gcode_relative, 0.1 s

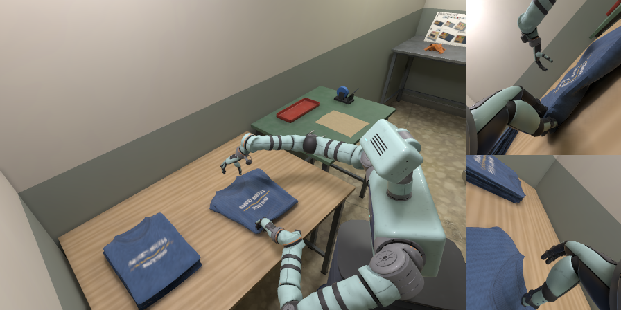R 704 -257 123, 0 0 -100, 99 11 0, 66, tips 12 -1 105, 18 78 106, 3 78 105. L 516 -34 28, 50 -30 -82, -69 43 -58, 1, tips 17 -28 105, 18 -43 106, 3 -40 105. Base. Camera 344 726 1027, 27 -75 -61, -96 -28 -7

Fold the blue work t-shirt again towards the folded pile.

T1 G91 G1 X-0.5 Y0.0 Z0.3 A0.0 B0.0 C0.0 S66.2
T2 G91 G1 X0.0 Y-4.8 Z0.1 A0.0 B0.0 C-0.8 S0.0
M100 (base) -0.9 -4.0 1.0
